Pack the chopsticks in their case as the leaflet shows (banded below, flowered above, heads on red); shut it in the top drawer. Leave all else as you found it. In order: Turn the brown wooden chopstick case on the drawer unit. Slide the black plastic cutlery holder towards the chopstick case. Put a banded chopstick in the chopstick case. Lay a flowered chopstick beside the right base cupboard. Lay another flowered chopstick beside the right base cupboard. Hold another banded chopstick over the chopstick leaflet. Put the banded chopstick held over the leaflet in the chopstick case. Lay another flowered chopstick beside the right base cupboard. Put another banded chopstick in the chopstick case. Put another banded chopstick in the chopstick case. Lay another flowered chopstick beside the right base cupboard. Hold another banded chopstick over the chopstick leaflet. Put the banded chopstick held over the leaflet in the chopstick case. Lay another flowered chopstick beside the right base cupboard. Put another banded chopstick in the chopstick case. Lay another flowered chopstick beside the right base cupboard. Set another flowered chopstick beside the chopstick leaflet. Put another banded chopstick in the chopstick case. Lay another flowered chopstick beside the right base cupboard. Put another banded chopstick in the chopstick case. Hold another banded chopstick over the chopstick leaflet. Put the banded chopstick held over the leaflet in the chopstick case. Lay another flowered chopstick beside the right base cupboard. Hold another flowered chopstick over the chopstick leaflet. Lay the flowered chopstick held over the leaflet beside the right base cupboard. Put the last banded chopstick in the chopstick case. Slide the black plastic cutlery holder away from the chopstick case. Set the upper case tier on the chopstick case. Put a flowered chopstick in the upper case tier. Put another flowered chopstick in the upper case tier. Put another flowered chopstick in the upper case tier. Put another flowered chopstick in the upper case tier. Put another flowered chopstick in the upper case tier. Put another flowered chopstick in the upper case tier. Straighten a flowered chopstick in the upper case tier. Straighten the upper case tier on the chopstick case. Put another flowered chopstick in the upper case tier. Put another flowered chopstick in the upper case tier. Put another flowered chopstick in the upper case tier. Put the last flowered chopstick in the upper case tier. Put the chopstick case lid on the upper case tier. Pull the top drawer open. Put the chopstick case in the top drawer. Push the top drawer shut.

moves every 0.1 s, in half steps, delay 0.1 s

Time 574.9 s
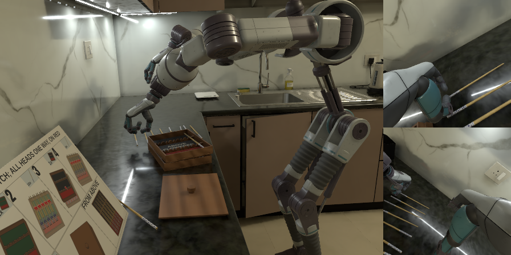C516 R460553674500600501402500482119t521486652i530630654m506630654e551531768 L437603600500600500598500522003t524459633i526425636m509446593e525500520

L484544495500498500500
L485552493
L486542496e496524514
L494528498
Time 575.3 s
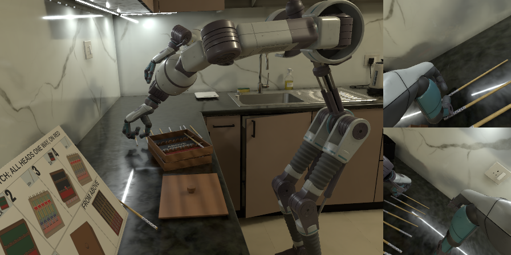C516 R460553674500600501402500482119t521486652i530630654m506630654e551531768 L435610599500600500597500523006t524460633i527423636m509446593e524505521

L498518499
L501514498
L500514500
hold
